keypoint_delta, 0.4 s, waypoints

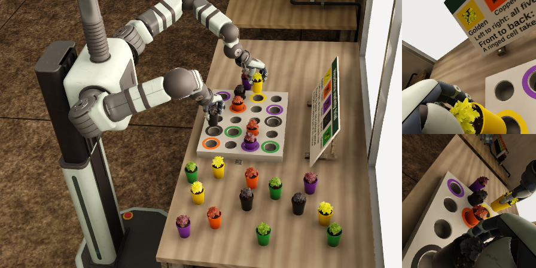R -56 1255 1584, 0 100 0, 54 0 84, 39, tips 13 13 105, 18 64 105, 3 64 105, -10 58 102. L 128 1254 1772, 0 100 0, -88 0 -47, 39, tips 13 -13 104, 18 -64 105, 4 -64 105, -10 -58 102. Base. Camera 1370, -5 65 76, 100 8 0

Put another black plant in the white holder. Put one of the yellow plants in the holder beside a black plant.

R500550501509499512493499487t501509499i500494499m500497500r500500500 L503550502513501506487501492t501492499i500506499m500504499r500500500 B500500500
